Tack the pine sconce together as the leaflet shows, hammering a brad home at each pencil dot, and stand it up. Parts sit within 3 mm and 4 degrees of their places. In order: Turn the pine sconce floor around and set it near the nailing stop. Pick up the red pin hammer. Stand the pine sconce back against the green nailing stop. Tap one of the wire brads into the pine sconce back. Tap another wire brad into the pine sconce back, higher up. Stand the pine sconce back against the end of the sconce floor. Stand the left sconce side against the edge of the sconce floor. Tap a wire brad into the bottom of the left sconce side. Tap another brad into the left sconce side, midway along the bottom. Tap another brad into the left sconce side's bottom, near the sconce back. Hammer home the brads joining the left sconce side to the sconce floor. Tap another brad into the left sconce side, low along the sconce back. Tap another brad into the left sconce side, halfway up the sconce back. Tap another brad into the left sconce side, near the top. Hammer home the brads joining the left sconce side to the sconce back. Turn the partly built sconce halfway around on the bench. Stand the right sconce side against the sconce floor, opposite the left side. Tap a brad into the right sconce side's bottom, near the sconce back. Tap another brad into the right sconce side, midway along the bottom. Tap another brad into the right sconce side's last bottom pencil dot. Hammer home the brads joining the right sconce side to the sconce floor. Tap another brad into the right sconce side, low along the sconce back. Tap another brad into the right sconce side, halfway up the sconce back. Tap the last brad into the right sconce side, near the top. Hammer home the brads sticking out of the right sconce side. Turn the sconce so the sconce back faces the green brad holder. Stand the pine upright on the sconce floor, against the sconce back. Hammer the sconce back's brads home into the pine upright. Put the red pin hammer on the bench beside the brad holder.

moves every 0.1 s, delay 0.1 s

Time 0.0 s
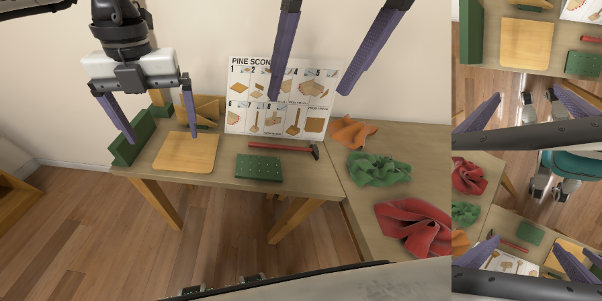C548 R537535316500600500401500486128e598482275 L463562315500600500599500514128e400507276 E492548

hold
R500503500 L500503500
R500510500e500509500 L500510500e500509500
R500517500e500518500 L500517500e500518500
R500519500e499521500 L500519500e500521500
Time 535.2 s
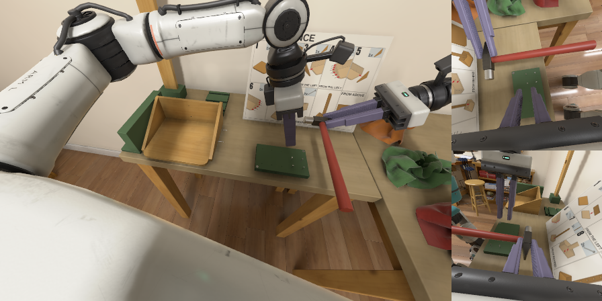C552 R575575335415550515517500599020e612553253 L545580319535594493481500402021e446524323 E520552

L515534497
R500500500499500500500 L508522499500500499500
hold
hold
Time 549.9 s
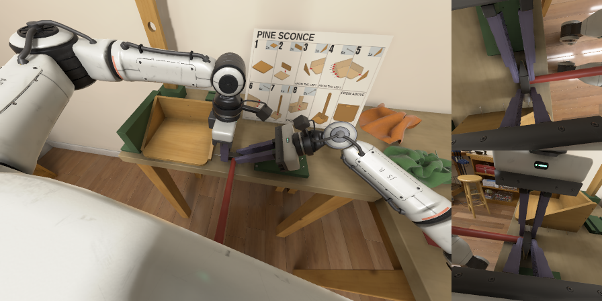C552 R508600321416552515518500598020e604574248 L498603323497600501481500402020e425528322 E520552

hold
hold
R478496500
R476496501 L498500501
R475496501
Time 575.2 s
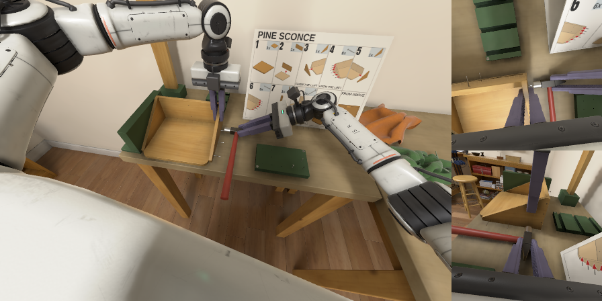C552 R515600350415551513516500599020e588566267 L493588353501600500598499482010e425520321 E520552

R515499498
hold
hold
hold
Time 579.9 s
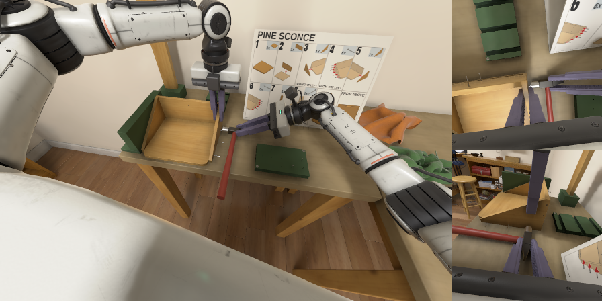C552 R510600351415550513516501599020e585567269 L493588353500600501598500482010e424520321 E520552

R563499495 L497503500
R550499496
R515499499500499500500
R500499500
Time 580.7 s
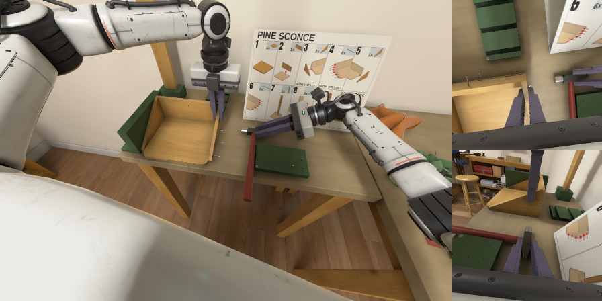C552 R526600349415550513515500599020e591565266 L493588353501600501598500482010e424520321 E520552

R463500503
R529499497
R550501496
R550500496
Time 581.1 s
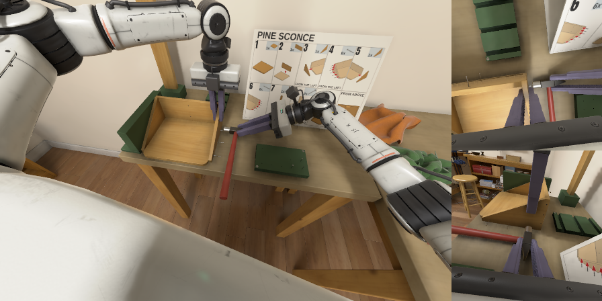C552 R514600350415551513515500599020e587566268 L493588353501600501598499482010e424520321 E520552

R527499498
R508499500
hold
R500500500
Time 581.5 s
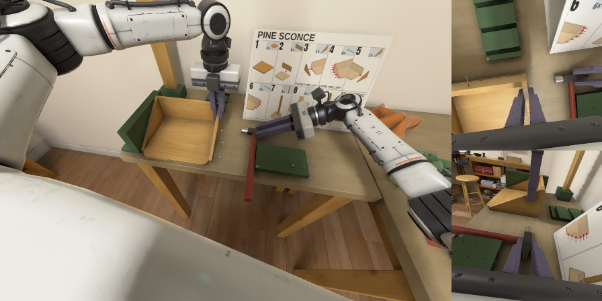C552 R527600349415550513515500599020e592565266 L493588353501600501598499482010e424520321 E520552

R491500501
R448501505
R415501507
R463500503
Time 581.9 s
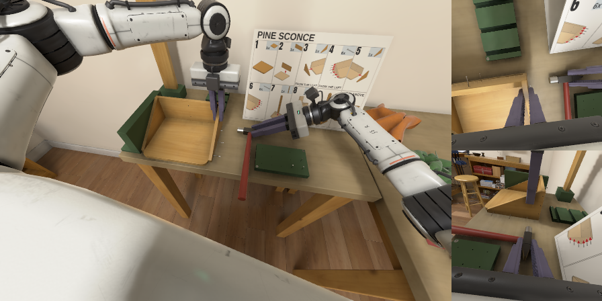C552 R518600350414550513515500599020e588566268 L492588353501600501598500482010e423520321 E520552

R500500500500500500500 L500500500500500500500
hold
hold
hold
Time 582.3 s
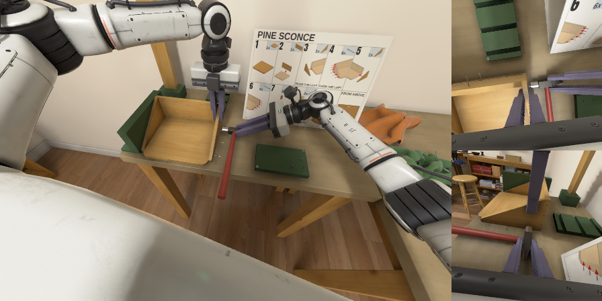C552 R509600351415551513515501599020e584566269 L493588353500600501598500482010e424520321 E520552

hold
R504500500
R534500497500500501500 L498502501
R562500494500501501500 L497503500499500500500
R548499496
R516500499
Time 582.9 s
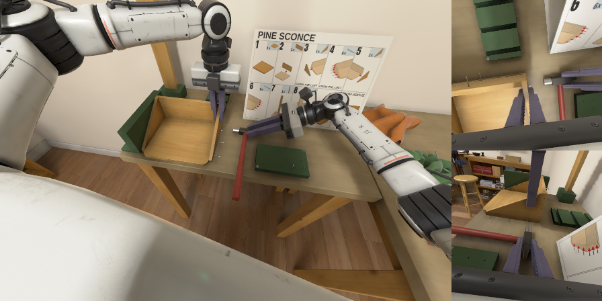C552 R523600350415550513516500599020e591566266 L493588353501600501598500482010e424521321 E520552

R500500500
hold
R491500501
R448500506
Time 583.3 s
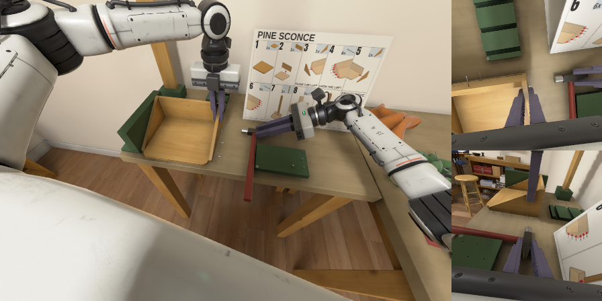C552 R527600349415550514516500599020e592565265 L493588353501600501598499482010e424521321 E520552

R415500509
R462500504500501500500
R529499497 L498503500
R550501496
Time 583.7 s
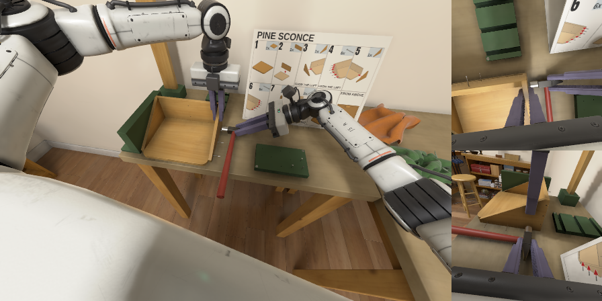C552 R509600351415551514516500599020e584566269 L492588354500600501598500482010e424521321 E520552

R551500496
R528500498
R509500500
R500500500
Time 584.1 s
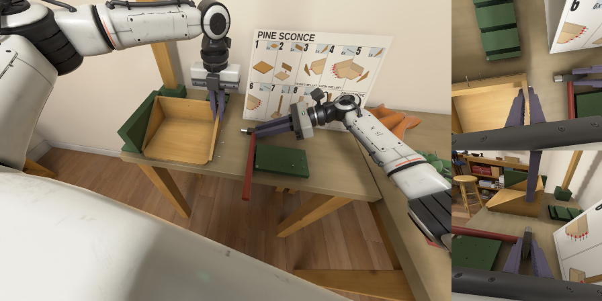C552 R527600350415550514517500599020e592565265 L493588353501600500598499482010e424521321 E520552

hold
R491500501
R448500505
R414500508
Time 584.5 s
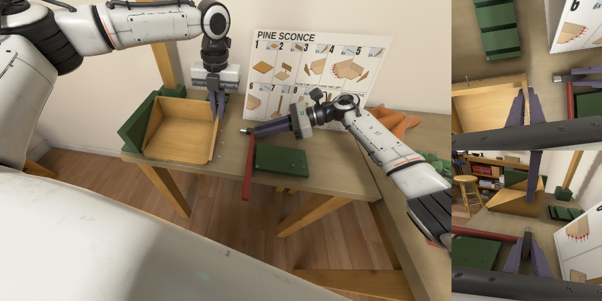C552 R523600350415550514517501599020e592565266 L493588353501600500598499482010e424521321 E520552

R461500502
R500500500500500500500 L500500500500500500500
hold
hold
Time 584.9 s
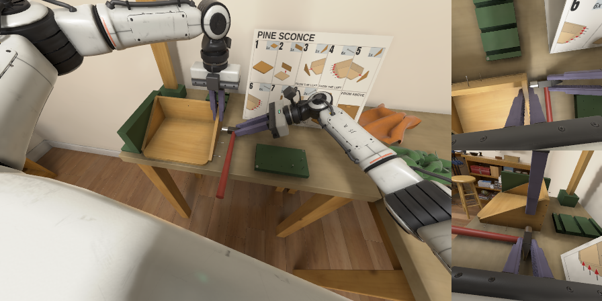C552 R509600351415551514516500599020e585566269 L493588353500600501598500482010e424520321 E520552

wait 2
R504500500 L499501501
R534500497500500501500 L498502500
R563500494 L497503500
R550500495
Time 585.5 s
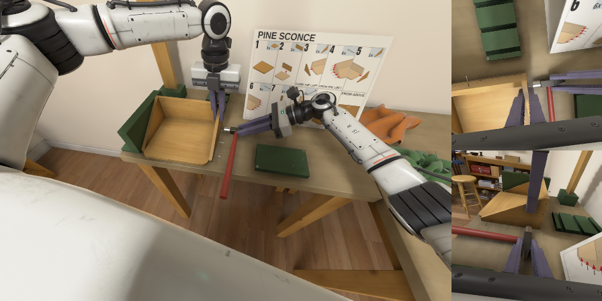C552 R515600351415551514516500599020e588566268 L493588353501600501598499482010e424521321 E520552

hold
R500500500
hold
R492500501
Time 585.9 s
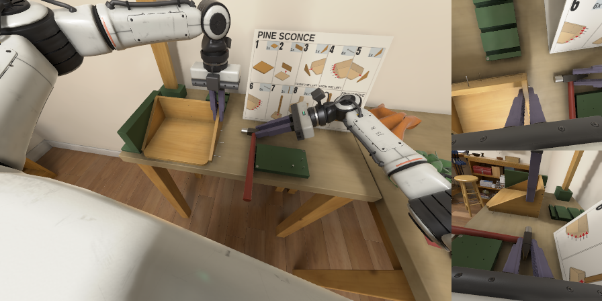C552 R527600349415550514516500599020e592565265 L493588353501600501598499482010e424521321 E520552

R448500505
R413500508
R461500503
R500500500500500500500 L500500500
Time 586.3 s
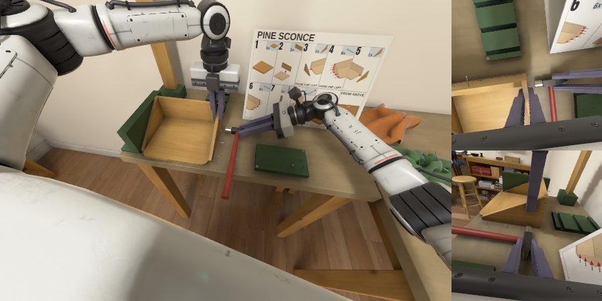C552 R508600351415551514516501599020e584566269 L493588353501600501598500482010e424521321 E520552

hold
hold
hold
hold
R504500500
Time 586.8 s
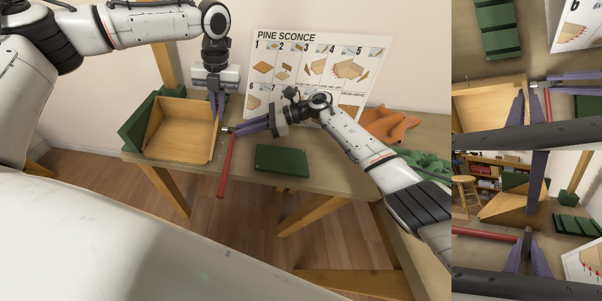C552 R509600351415551514516500599020e585566269 L493588353500600501598500482010e424521321 E520552

R535500497500500501500 L498502500
R564500495 L497503500
R550500496 L497503500499500501500
R516500498
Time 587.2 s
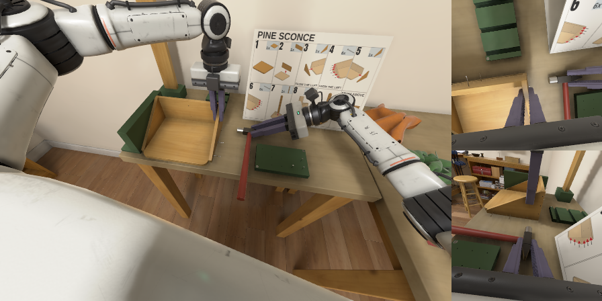C552 R526600350414550514516500599020e590566266 L492588353500600501598500482010e424521321 E520552

hold
hold
R449500505
R410500509
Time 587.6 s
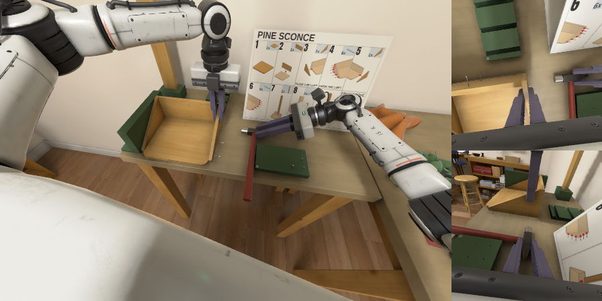C552 R525600350415550514517500599020e592565265 L493588353500600500598500482010e424521321 E520552

R456499503500501500500
R529499497 L498503500
R551502496
R551500496
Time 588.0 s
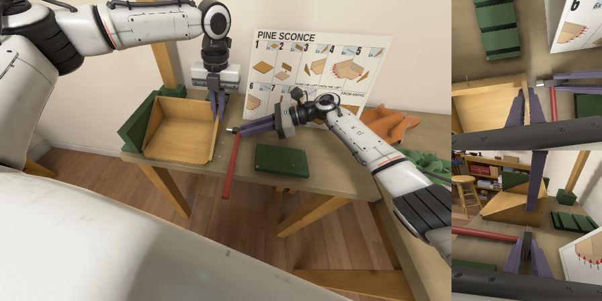C552 R517600350415550515517500598020e588567267 L493588353500600500598500482010e424521321 E520552

R529500498
hold
hold
hold
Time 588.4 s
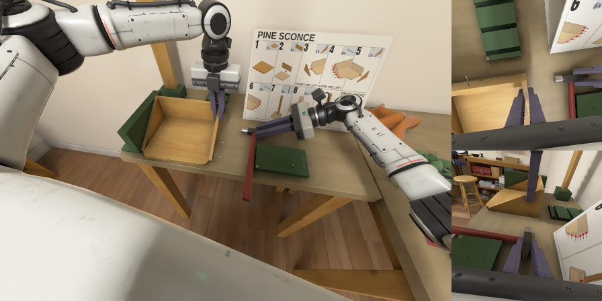C552 R527600349414550514517500599020e593566265 L493588353500600500598500482010e424521321 E520552

hold
R448500506500499500500
R410500509
R456500503
R500500500500500500500 L500500500500500500500
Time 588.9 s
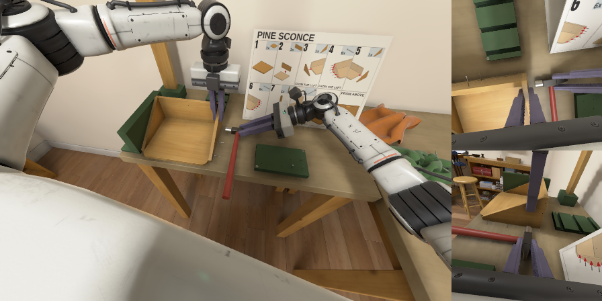C552 R508600351415551513516501599021e584566270 L493588353500600500598500482010e424521321 E520552

hold
hold
hold
hold
R505500500
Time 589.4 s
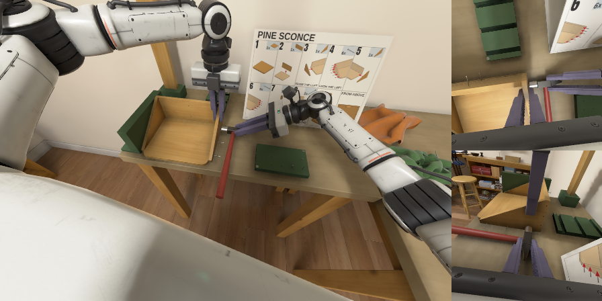C552 R508600351415551513516501599020e584566269 L493588353500600500598500482010e424521321 E520552

R536500497 L499502500
R565499494500500501500 L498503500
R550499495
R516499498
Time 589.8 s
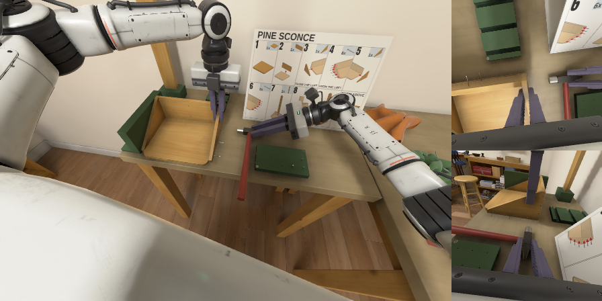C552 R526600350414550514516501599020e590565266 L492588353500600500598500482010e424521321 E520552

R500500500
hold
R491499501500500500500
R448500505
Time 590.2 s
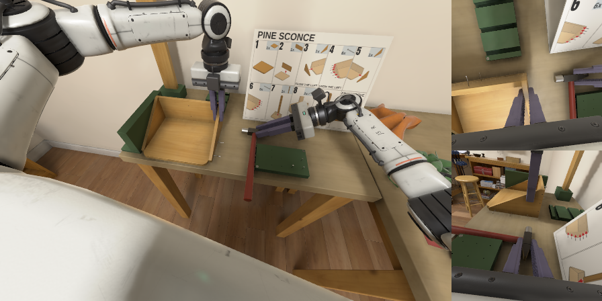C552 R527600349414550513516500599020e592565266 L493588353500600500598500482010e424521321 E520552

R414500508
R460499503
R530499497 L498503500
R552501496
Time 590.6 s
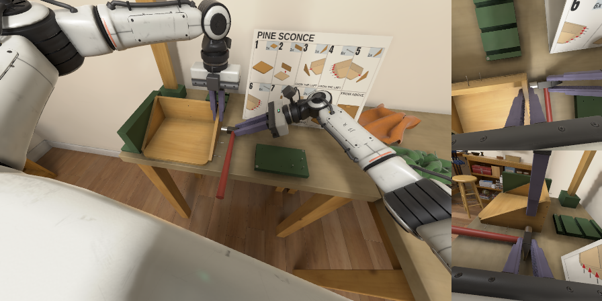C552 R510600351415551513515500599020e584566270 L493588353500600501598500482010e424521321 E520552

R553500496
R530500498
hold
R500500500
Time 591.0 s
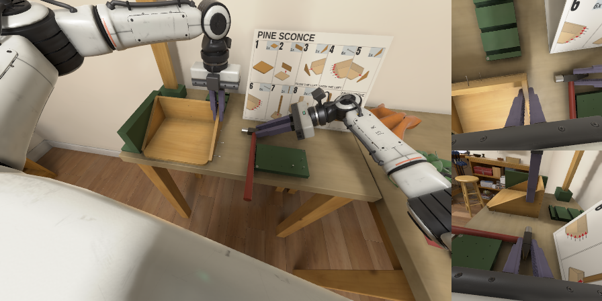C552 R527600350414550513516500599020e592565266 L493588353500600501598500482010e424521321 E520552

hold
R496500500
R478501501
R459501503
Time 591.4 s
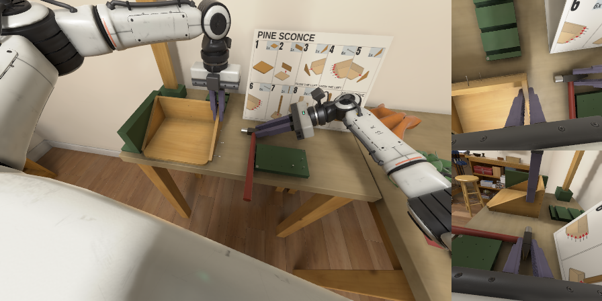C552 R526600350414550513516500599020e592565266 L493588353500600501598500482010e424521321 E520552

R458501504500501499500
R467501503
R477501502
R484500502500500501500
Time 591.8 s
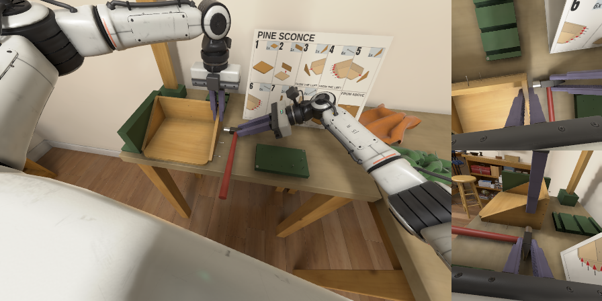C552 R509600351415551514516501599020e586566269 L493588353500600501598500482010e424521321 E520552

R487500501501500502500
R484500501501500504500
R479499501
R475499501501500505500
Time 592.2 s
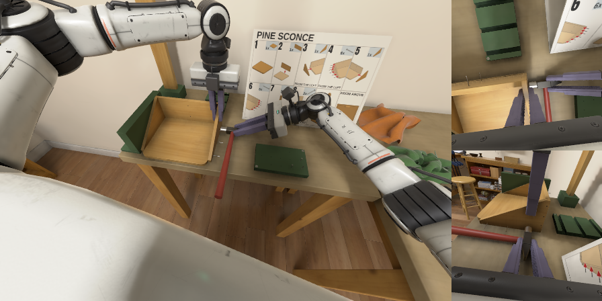C552 R507600351414550514516500599020e584567269 L492588354500600501598500482010e423521321 E520552

R473499501 L498503500
R473499501501499504500
hold
R473499501 L498503500
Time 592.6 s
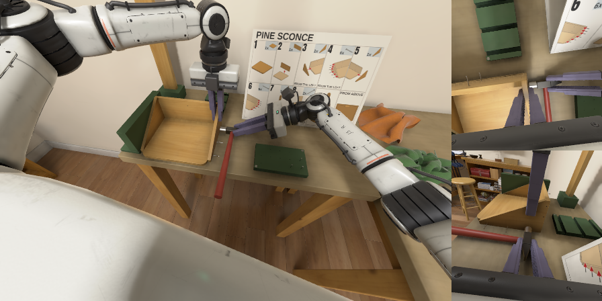C552 R507600351414549514516500599020e583567269 L491588354500600501598500482010e423521321 E520552

hold
hold
L498503500
R473499501 L499503500
hold
hold
R473499501
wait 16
R475499500
R483500500500500502500
R492500500500500500500
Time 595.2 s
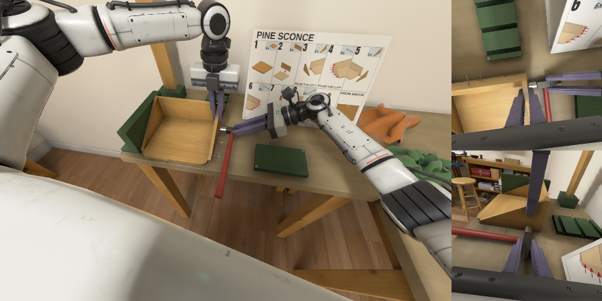C552 R507600352414549514516500599020e583567269 L492588354500600501598500482010e423521321 E520552

R503499499500500499500 L498503500
R515498498
R528496498
R533493498 L497503500
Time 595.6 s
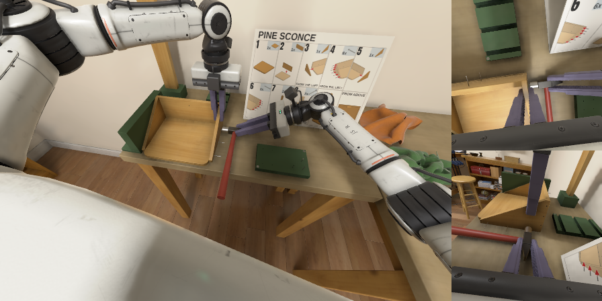C552 R511600351415550514517500599020e586567268 L493588353501600501598500482010e424521321 E520552

R520494498 L498503500
R506498499 L498503500
R498499500 L497503500
hold
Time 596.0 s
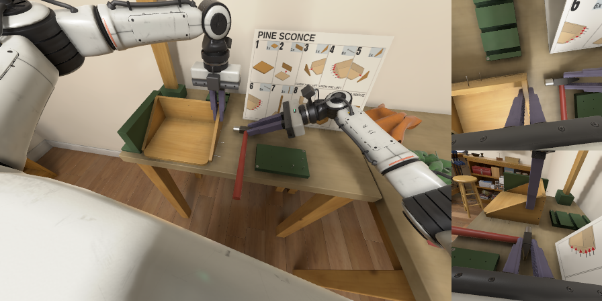C552 R520598350415550514516499599020e590566266 L493588353500600501598500482010e424521321 E520552

hold
R500500500
R499494497
R497485491
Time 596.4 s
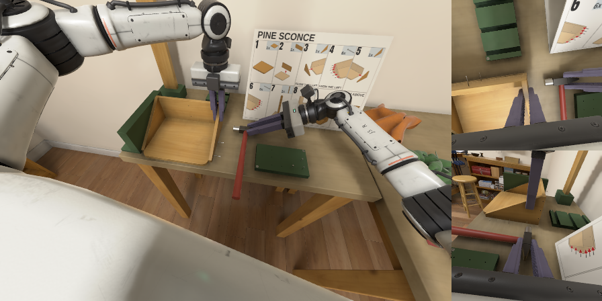C552 R519598350415550514516499599020e590566266 L493588353500600501598500482010e424521321 E520552

R494485480498501500500
R490493467
R490506467
R494518480
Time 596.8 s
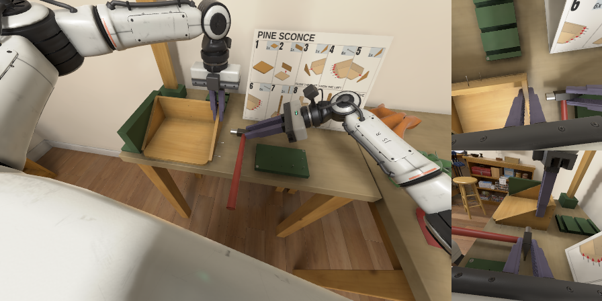C552 R516594339415551516518500598020e598567260 L493588353500600501598500482010e424521321 E520552

R497519492
R499510498499499500500
R485502500
R458499501
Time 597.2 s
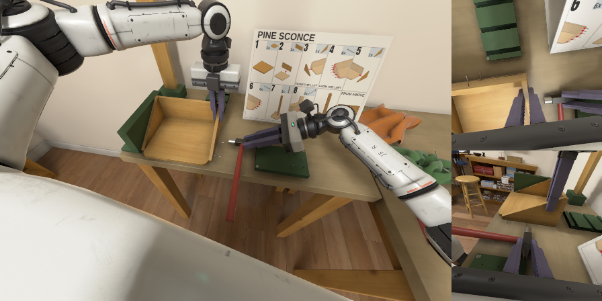C552 R514600336415551515517500599020e599571256 L493588353500600501598500482010e424521321 E520552

R468499500
R504499497
R517499498 L498503501
R517501501
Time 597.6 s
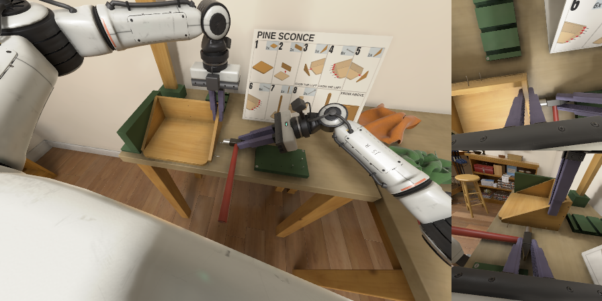C552 R512600336416552514517500599020e598571258 L493588353501600500598499482010e424521321 E520552

R508500502 L498503501
L497503501
hold
hold
R471499501
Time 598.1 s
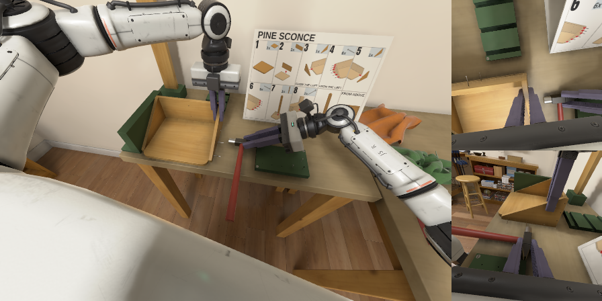C552 R515600336415551514517500599020e599571257 L493588353501600500598500482010e424521321 E520552

R451499501
R487500498
R515499496
R519500499 L498503501
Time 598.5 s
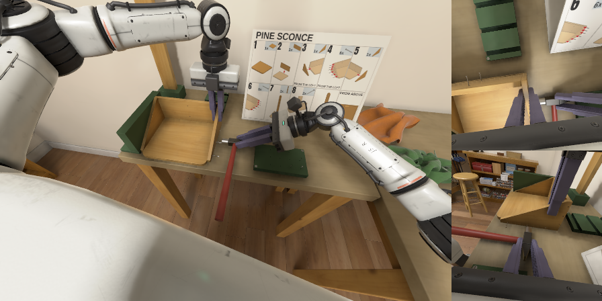C552 R509599336416553515517500599020e597570259 L492588354500600501598501482010e423521321 E520552

R514500502 L498503500
hold
hold
hold
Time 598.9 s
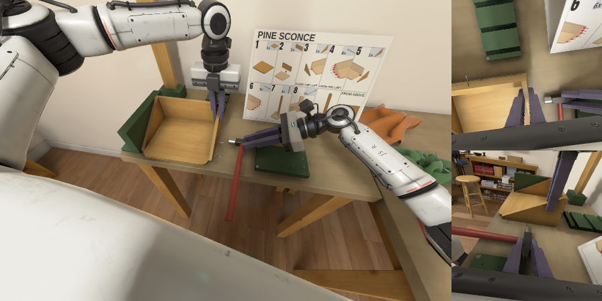C552 R515600336415551514517500599020e599571256 L493588353501600500598499482010e424521321 E520552

hold
hold
R471499501
R452499501499499501500
R487500498
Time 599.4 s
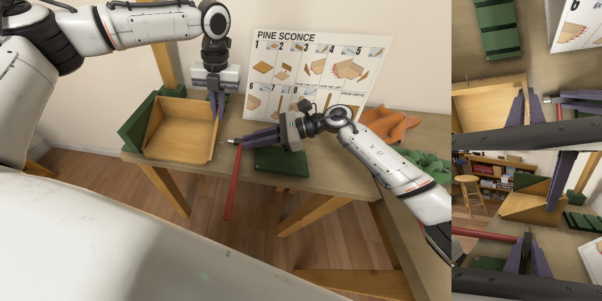C552 R510600336415551515517500599020e597571258 L492588353500600501598500482010e424521321 E520552

R515499496
R520501499 L498503501
R514500502 L498503501
R502500501499500500500
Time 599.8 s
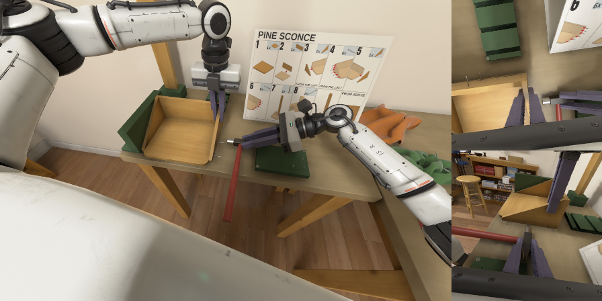C552 R514599336415550514516500599020e599571257 L493588353500600501598500482010e424521321 E520552

hold
hold
R471499501
R451499501
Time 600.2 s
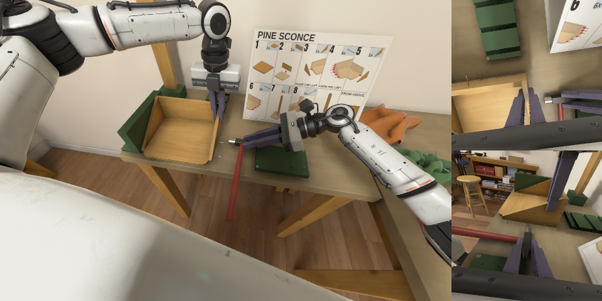C552 R515600336415551514516500599020e599571257 L493588353500600500598500482010e424521321 E520552

R488499498
R516499496
R521502499 L498503501
R514500502 L498503500
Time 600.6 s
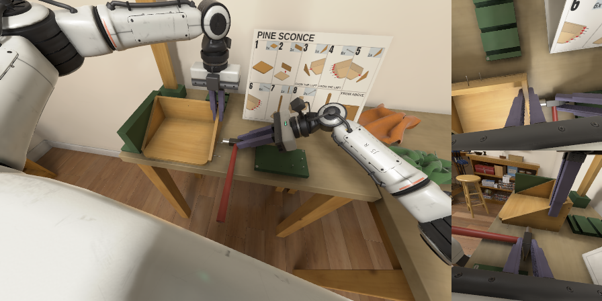C552 R512599335415551513516500599020e598571257 L493588353501600500598499482010e424521321 E520552

hold
hold
hold
R471499501
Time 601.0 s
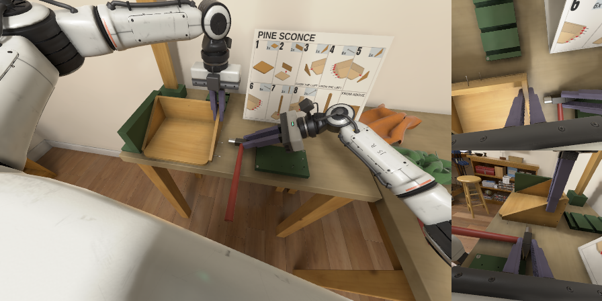C552 R515599336415551513516500599020e599571257 L493588353500600501598500482010e424521321 E520552

R451499501499499500500
R488500498
R517499495
R521502499 L498503501
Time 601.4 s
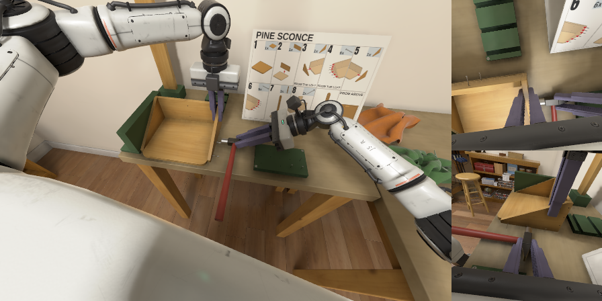C552 R509599336416553513515500599021e596570260 L492588353499600501598501482010e423521321 E520552

R514500502 L498503501
hold
hold
hold
